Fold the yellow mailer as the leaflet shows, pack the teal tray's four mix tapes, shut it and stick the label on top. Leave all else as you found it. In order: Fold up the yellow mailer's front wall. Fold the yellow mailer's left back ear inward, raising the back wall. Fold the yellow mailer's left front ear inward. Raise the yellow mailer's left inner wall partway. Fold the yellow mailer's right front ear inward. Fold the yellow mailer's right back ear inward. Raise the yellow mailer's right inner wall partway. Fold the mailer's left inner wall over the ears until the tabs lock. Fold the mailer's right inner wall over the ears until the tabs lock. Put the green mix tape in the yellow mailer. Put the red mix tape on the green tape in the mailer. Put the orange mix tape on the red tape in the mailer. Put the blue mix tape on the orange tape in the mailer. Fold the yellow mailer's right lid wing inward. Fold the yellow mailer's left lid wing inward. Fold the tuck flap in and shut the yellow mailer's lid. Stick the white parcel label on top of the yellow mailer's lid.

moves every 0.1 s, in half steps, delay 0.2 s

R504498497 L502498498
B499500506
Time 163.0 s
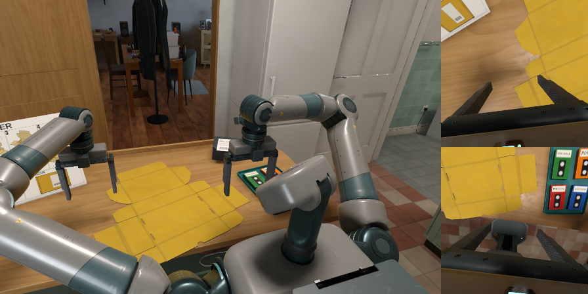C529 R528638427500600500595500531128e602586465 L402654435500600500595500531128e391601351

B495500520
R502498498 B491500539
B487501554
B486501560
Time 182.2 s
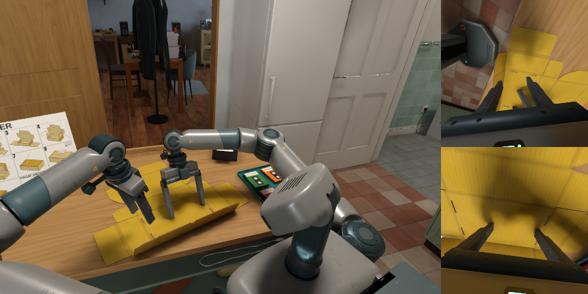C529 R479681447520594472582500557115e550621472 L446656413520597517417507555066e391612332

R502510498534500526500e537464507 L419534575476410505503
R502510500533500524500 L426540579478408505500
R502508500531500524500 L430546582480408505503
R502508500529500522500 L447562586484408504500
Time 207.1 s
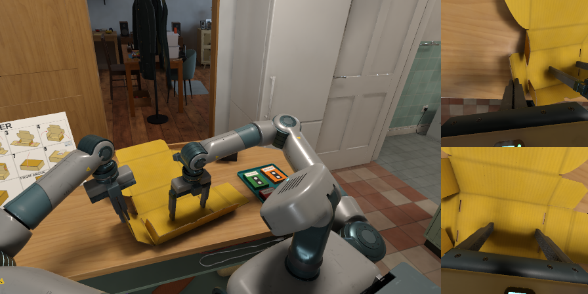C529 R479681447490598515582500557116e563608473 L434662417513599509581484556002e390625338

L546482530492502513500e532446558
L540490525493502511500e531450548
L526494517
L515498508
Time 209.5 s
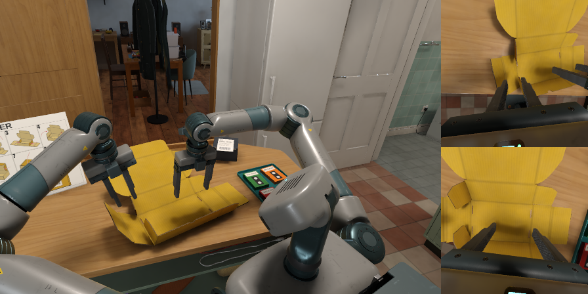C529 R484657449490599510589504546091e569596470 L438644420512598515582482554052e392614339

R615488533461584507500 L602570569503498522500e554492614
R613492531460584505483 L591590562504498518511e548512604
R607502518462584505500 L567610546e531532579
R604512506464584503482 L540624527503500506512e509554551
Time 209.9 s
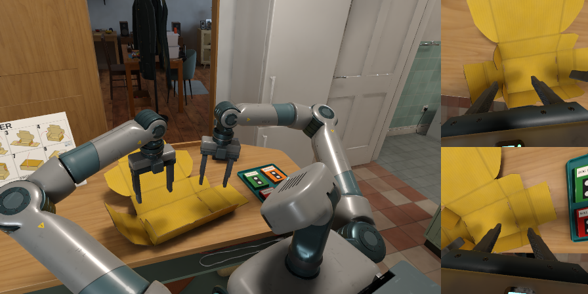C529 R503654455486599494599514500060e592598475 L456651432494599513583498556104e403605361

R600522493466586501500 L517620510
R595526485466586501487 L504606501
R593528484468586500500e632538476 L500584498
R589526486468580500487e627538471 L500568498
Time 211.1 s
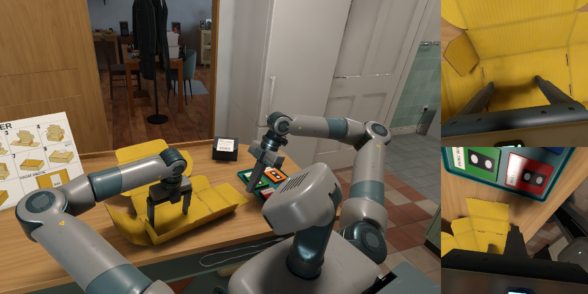C529 R534661454469593479556500417000e639610470 L463681437490598516583500556116e405619373

hold
hold
R496498501
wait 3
R498534488500502500500
R501566476
R502580453496502503500
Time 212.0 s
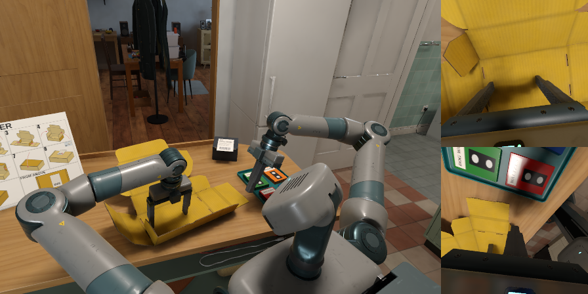C529 R534661454469593479556500417000e639610470 L463681437490598515583500556116e405619373

R498566440493502509500
R472540445492502513500e501522506
R445520467490500515500e478512513
R421504500492500513500
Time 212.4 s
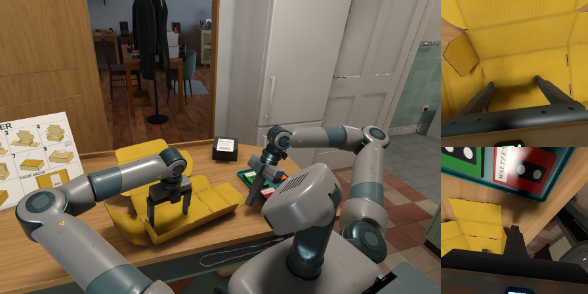C529 R534673447466591478555500417000e640615471 L463681437490598515583500556116e405619373

R410494524
R406490535500500498500
R402490535507500491500
R399492528510500487500
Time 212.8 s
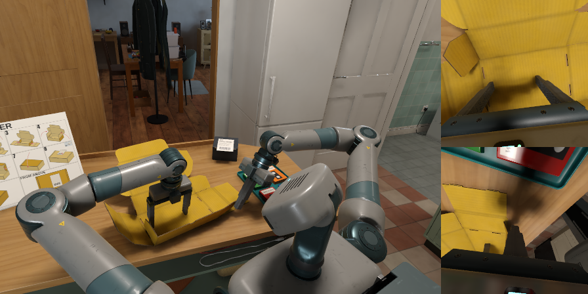C529 R522674447460588474555500417000e634616474 L463681437490598515583500556116e405619373

R399498518510500487500e371458513
R408506494509500491500
R421514470
R444526441504500497500
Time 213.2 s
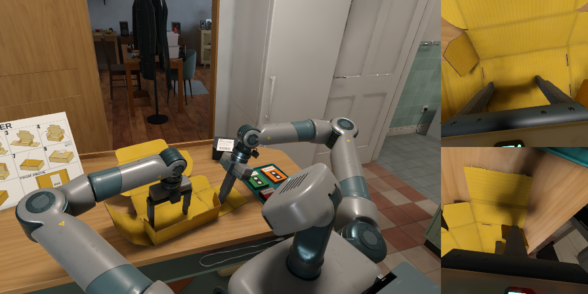C529 R506673452467592477556499417000e614611478 L463681437490598515583500556116e405619373

R464532426
R484528440
R492512473
R491486538
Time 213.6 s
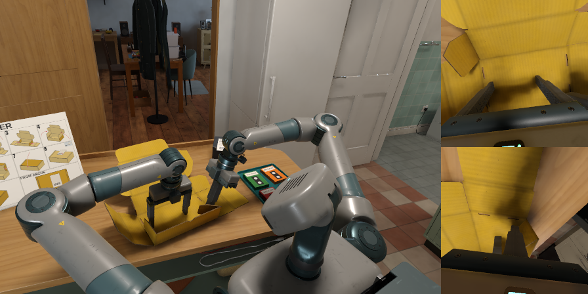C529 R497677443469593479556500417000e600608479 L463681437490598515583500556116e405619373

R486466593e512506502
R508466634e535514503
R538476648
R566492648
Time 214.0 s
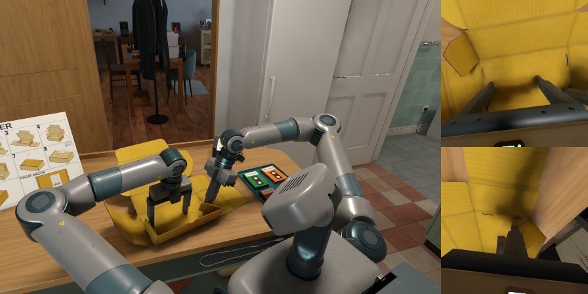C529 R495675450469593479556500417000e599608479 L463681437490598516583500556116e405619373

R576500647
R552508650
R519512653e493530509
R480522634500502500500e453528512
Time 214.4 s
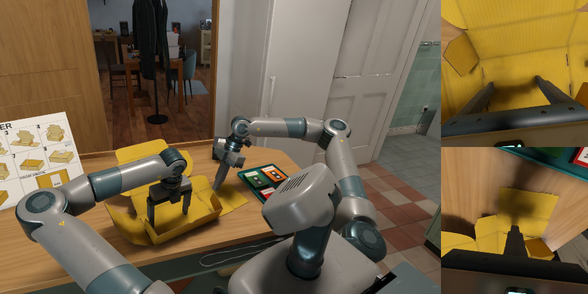C529 R505673474469593479556500417000e609613480 L463681437490598515583500556116e405619373

R454534605500502502500e433526513
R437538575499502504500e427532512
R434536551497500508500e435530509
R439518510494500513500e455528508
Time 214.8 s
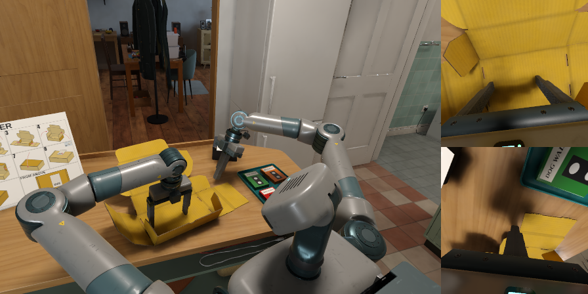C529 R504677495468592478555499417000e606618481 L463681437490598515583500556116e405619373

R448496471492500515500
R467470438
R483452422
R490446413504500497500
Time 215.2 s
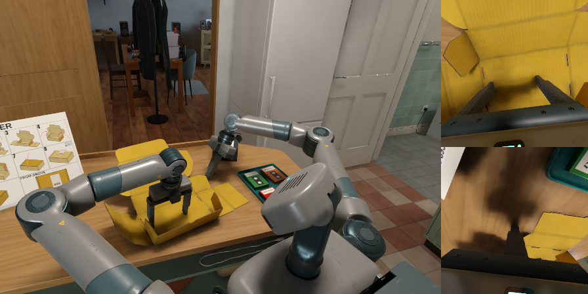C529 R495680498463589474556499417000e598622483 L463681437490598515583500556116e405619373

R480454398509500493500 L500528498
R474470399515502490500
R475480406520504495500
R463500418522504501500e478452485
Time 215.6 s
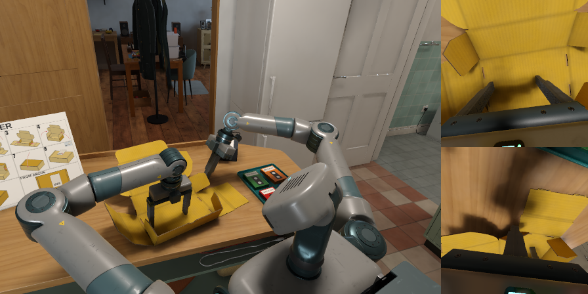C529 R492672483463590477555501417000e600617482 L463681437490598515583500556116e405619372

R448516430525504509500
R435540454522504511500
R432554473518504512500
R450546489
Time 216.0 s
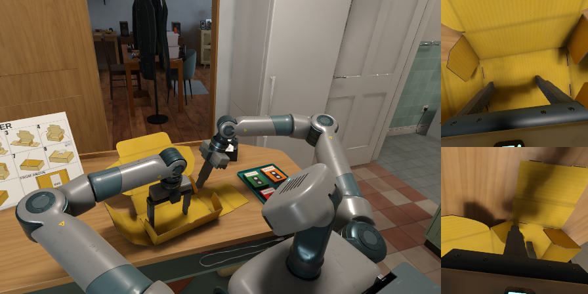C529 R486672470462592490553513416000e597609479 L463681437490598515583500556116e405619373

R471528494
hold
R498502498
hold
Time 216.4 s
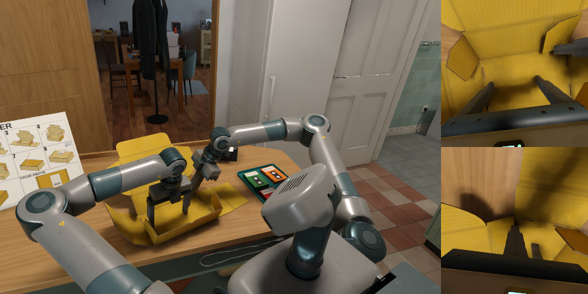C529 R478678468458591496551520416000e590609479 L463681437490598515583500556116e405619373

hold
hold
hold
R500502500
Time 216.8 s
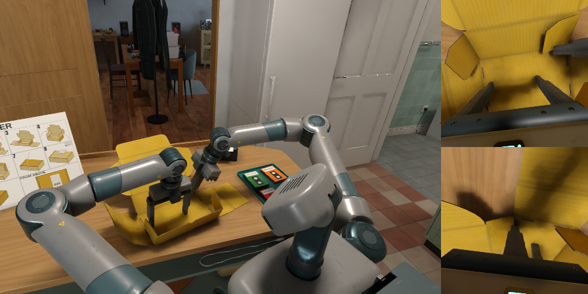C529 R478678468458591496551520416000e590609479 L463681437490598515583500556116e405619373

hold
R500504500
hold
hold
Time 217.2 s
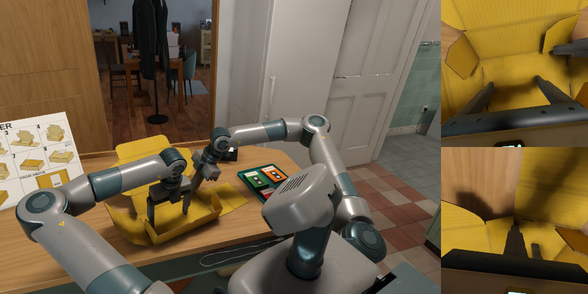C529 R478678468458591496551520416000e590609479 L463681437490598515583500556116e405619373

hold
R540478470489498493500
R581458445480494485500
R616442446477486481500
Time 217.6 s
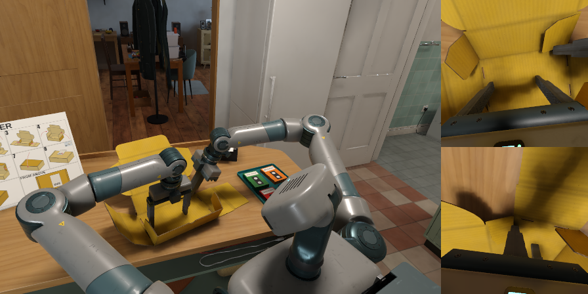C529 R478679468458591496551520416000e590610479 L463681437490598515583500556116e405619373

R625446471483474480500e574488496
R611460503500452482500
R592474524516430486510
R574486537529414488508
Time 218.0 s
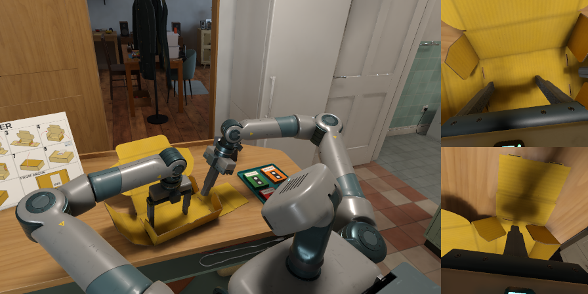C529 R496671461467593483559506420000e600608479 L463681437490598515583500556116e405619373

R564492544533408492527
R560500542533404493500e510506501
R556508541531402494531e512510502
R549518536528402496500e515518504
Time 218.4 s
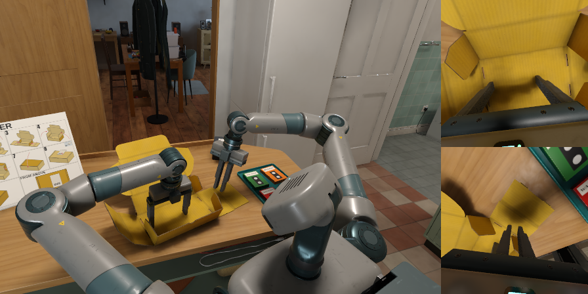C529 R508668466481597485589511457027e605608479 L463681437490598515583500556116e405619373

R545528532522400497515e511526507
R540536529520402495500
R538540527518406496507
R529548518514426496500
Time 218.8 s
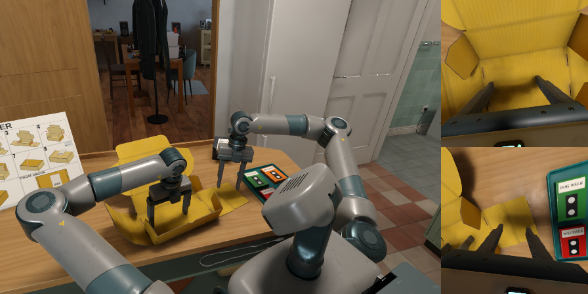C529 R517671472489599492598512513064e608611479 L463681437490598515583500556116e405619373

R518552514510448499508
R507546505506472499500
R500534502
R494518497
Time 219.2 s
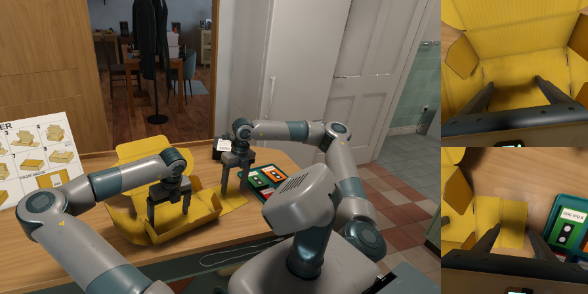C529 R522679475493600495585509552079e611616481 L463681437490598515583500556116e405619373

R489508491
R482506488
R478506485498500500500
R480504487
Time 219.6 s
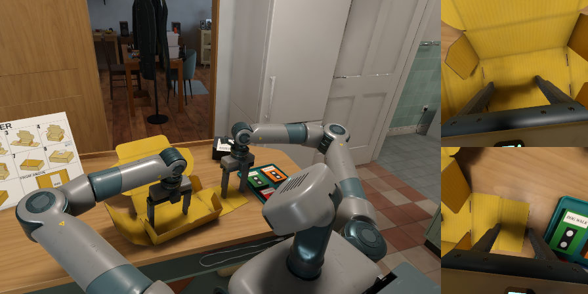C529 R521682475494600497583507555079e610618481 L463681437490598515583500556116e405619373

hold
hold
hold
R489498493 L502528498
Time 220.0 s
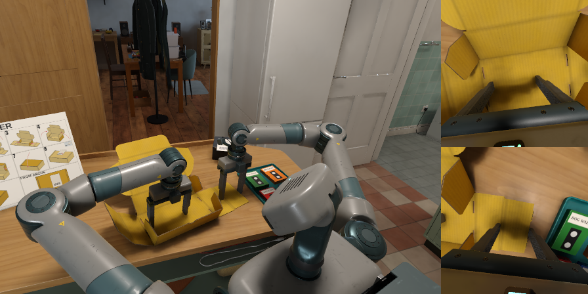C529 R519682474495600497583506555079e607618481 L463681437490598515583500556116e405619373

R485490492e496492499 L502528500
R482478488
R480464487
R476452483
R469446480
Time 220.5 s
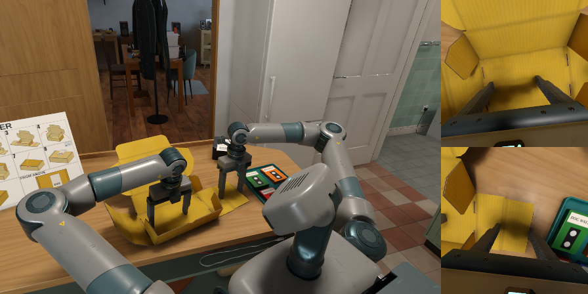C529 R519680474496600497583506555081e606617481 L463681437490598515583500556116e405619373

R462446475
R458450471
R453460468
R451466468
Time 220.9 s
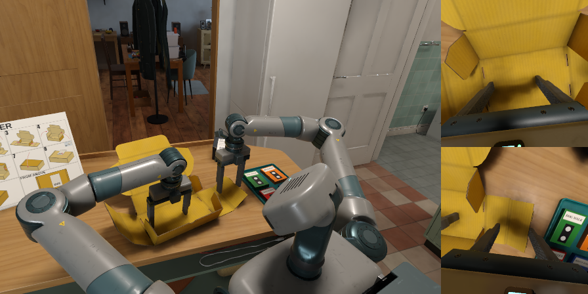C529 R516671472496600497583505555081e603612480 L463681437490598515583500556116e405619372

R454470470e465478493 L500528498
R460472473
R482472486 L497528496
R509470507
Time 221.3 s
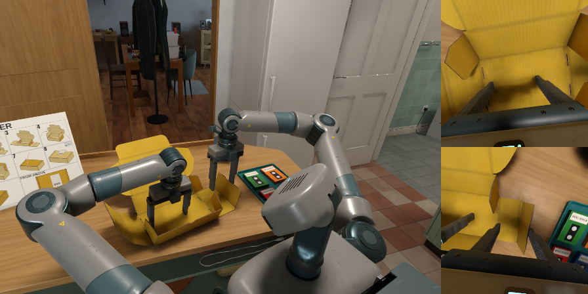C529 R509665467495600496583507555079e597608479 L463681437490598515583500556116e405619373

R544486530
R564512544498500502500
R564560544497500504500
R549594534495500507500e571564515
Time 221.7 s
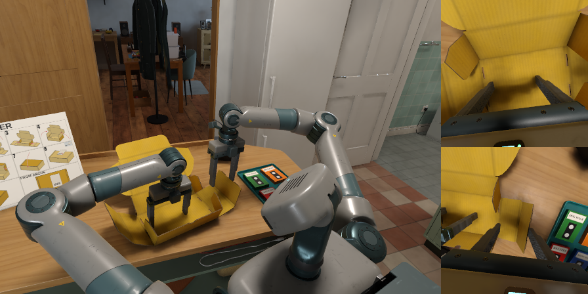C529 R511662469494600496583508555079e597606478 L463681437490598515583500556116e405619373

R524598517495500509500
R504576503495500507500
R489534493
R482500486
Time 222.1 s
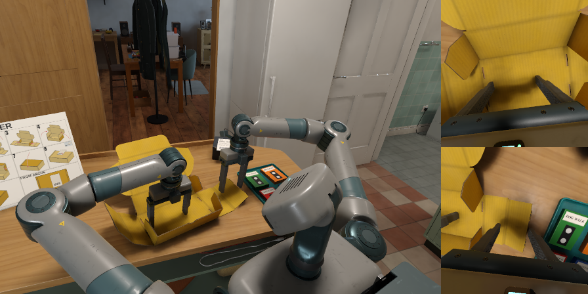C529 R519674474490599493583512555079e609615480 L463681437490598515583500556116e405619373

R476474483500500502500
R471462480499500504500
R467464478497500504500
R467470478497500504500
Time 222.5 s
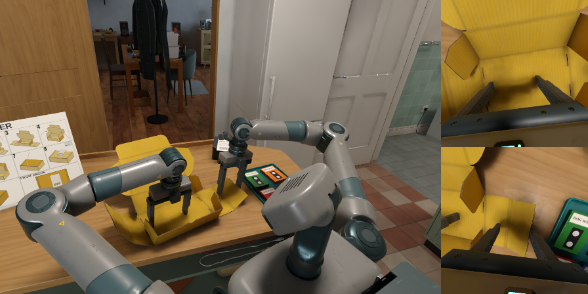C529 R517676472488599492582514555079e609617481 L463681437490598515583500556116e405619373

R476482483497500504500
R484492488497500506491
R500508500497500506500
R511520509497500506474
